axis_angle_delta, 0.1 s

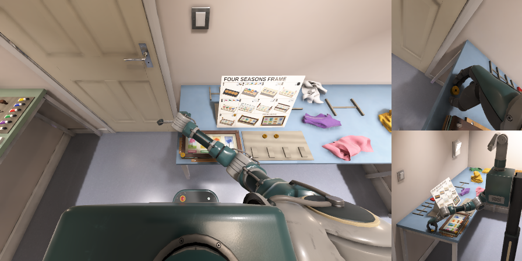R 533 83 795, 1 0 -100, 100 1 1, 34, tips 14 23 124, 23 72 125, 7 71 125, -10 40 66, -21 39 59. Base. Head 0 62. Camera 118 -1 1495, 47 0 -88, 0 -100 0

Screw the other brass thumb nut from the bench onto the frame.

position: 0.0 -0.1 -0.1; rotation: -0.62 0.66 -0.43 0.1; gripper: 3.2; thumb: 0.0 0.3 0.0; index: 0.0 -0.2 0.0; middle: 0.0 -0.2 0.0; ring: 0.0 0.0 0.0; little: 0.0 0.0 0.0
base: 0.0 0.0 0.0
